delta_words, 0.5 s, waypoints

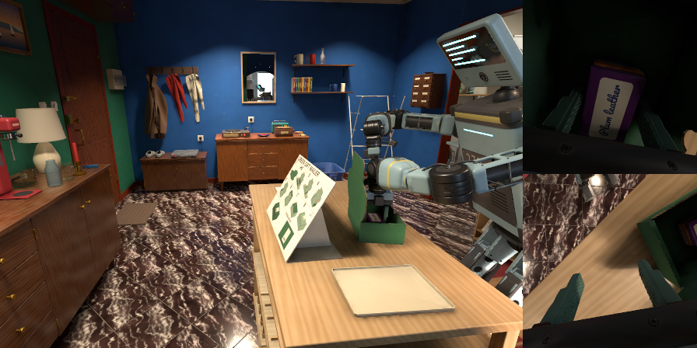R 523 362 1261, 10 98 -17, -40 -12 -91, 70. L 445 491 1042, 1 100 0, 99 -1 -12, 66. Base. Camera 1351, 0 28 96, 100 1 0

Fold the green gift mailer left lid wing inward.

R left 31 up 30 away 5 tipnear 14 cw 28 tipright 12 L right 1 up 95 near 13 tipaway 3 tipright 1 close 12 B500500500
